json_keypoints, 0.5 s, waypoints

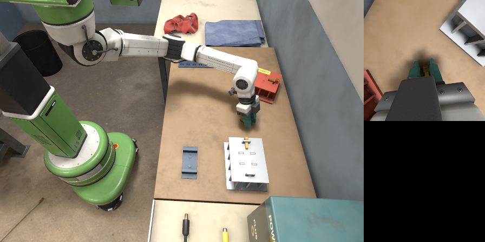R 920 70 26, 31 -21 -93, -55 -83 0, 28. Base. Camera 738 -501 823, -12 55 -83, 98 18 -3
{"arm": {"points": [882.6, 94.4, 137.2, 932.8, 89.6, 25.7, 906.4, 49.6, 25.9]}, "base": [0.0, 0.0, 0.000]}

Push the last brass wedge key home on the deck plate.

{"arm": {"points": [883.0, 94.7, 131.0, 925.4, 78.3, 19.5, 914.5, 61.6, 19.6]}, "base": [0.0, 0.1, 0.000]}
